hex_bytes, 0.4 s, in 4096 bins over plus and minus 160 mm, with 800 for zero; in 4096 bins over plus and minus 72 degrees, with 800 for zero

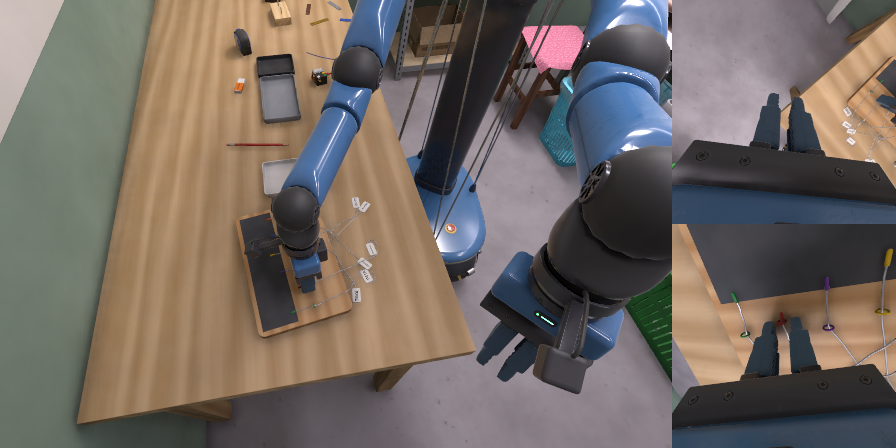R -61 706 298, 2 99 -15, -30 15 94, 18. L 179 409 84, -14 96 -25, -73 7 68, 14. Camera 739, 0 85 53, 100 0 0

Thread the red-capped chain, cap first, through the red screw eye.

9147FC8187BE8F17FED02800800800800800800D8D
